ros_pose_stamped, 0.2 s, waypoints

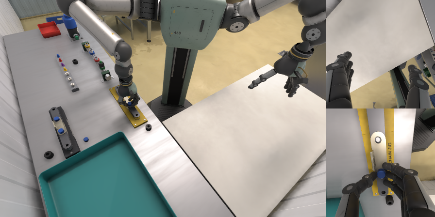R 441 -269 66, -1 0 -100, -63 77 0, 18, tips 0 -17 145, 23 13 145, 0 18 147, -23 11 145. L 477 336 315, 0 0 -100, 0 -100 0, 126, tips 0 76 145, 23 -74 147, 0 -74 147, -23 -74 147. Base. Camera 984 -79 765, -60 -1 -80, -9 99 6
right_pose: {position: {x: 0.4409, y: -0.2689, z: 0.0658}, orientation: {x: 0.337, y: -0.942, z: 0.000, w: 0.005}}
right_gripper: {position: 0.0176}
right_thumb: {thumb_x: 0.0000, thumb_y: -0.0170, thumb_z: 0.1446}
right_index: {index_x: 0.0230, index_y: 0.0127, index_z: 0.1450}
right_middle: {middle_x: 0.0000, middle_y: 0.0183, middle_z: 0.1467}
right_ring: {ring_x: -0.0230, ring_y: 0.0114, ring_z: 0.1450}
left_pose: {position: {x: 0.4771, y: 0.3362, z: 0.3153}, orientation: {x: 1.000, y: 0.000, z: -0.001, w: 0.000}}
left_gripper: {position: 0.1261}
left_thumb: {thumb_x: 0.0000, thumb_y: 0.0757, thumb_z: 0.1449}
left_index: {index_x: 0.0230, index_y: -0.0741, index_z: 0.1465}
left_middle: {middle_x: 0.0000, middle_y: -0.0741, middle_z: 0.1465}
left_ring: {ring_x: -0.0230, ring_y: -0.0741, ring_z: 0.1465}
base: {forward: 0.0000, left: 0.0000, turn_left: 0.000}

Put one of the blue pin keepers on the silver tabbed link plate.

right_pose: {position: {x: 0.4413, y: -0.2697, z: 0.0661}, orientation: {x: 0.336, y: -0.942, z: 0.000, w: 0.004}}
right_gripper: {position: 0.0193}
right_thumb: {thumb_x: 0.0000, thumb_y: -0.0179, thumb_z: 0.1446}
right_index: {index_x: 0.0230, index_y: 0.0129, index_z: 0.1449}
right_middle: {middle_x: 0.0000, middle_y: 0.0192, middle_z: 0.1467}
right_ring: {ring_x: -0.0230, ring_y: 0.0119, ring_z: 0.1451}
left_pose: {position: {x: 0.4774, y: 0.3361, z: 0.3153}, orientation: {x: 1.000, y: 0.000, z: -0.001, w: 0.000}}
